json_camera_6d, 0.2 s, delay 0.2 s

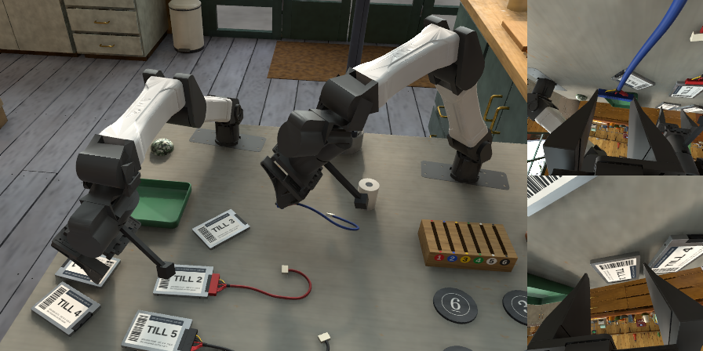R -287 164 854, -52 56 65, -30 60 -75, 75. L 48 42 896, -55 41 73, -47 57 -68, 45. Camera 687, 0 -79 -62
{"right": {"position": [-0.287, 0.164, 0.854], "rotation": [0.803, 0.578, 0.144, -0.296, 0.597, -0.745], "gripper": 0.075}, "left": {"position": [0.048, 0.042, 0.896], "rotation": [0.689, 0.714, 0.121, -0.469, 0.568, -0.676], "gripper": 0.045}}

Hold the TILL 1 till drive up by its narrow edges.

{"right": {"position": [-0.287, 0.168, 0.857], "rotation": [0.802, 0.578, 0.148, -0.296, 0.601, -0.743], "gripper": 0.075}, "left": {"position": [0.048, 0.042, 0.896], "rotation": [0.689, 0.714, 0.121, -0.469, 0.568, -0.676], "gripper": 0.035}}
